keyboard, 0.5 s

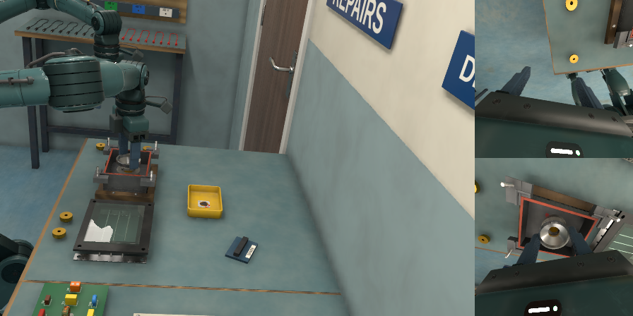R -193 550 1017, -1 100 0, 56 0 -83, 57. L -302 494 1243, 1 100 -1, -28 -1 -96, 88. Base. Camera 623, 6 45 89, 99 -13 0

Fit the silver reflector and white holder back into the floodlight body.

R> d1 f9 x10
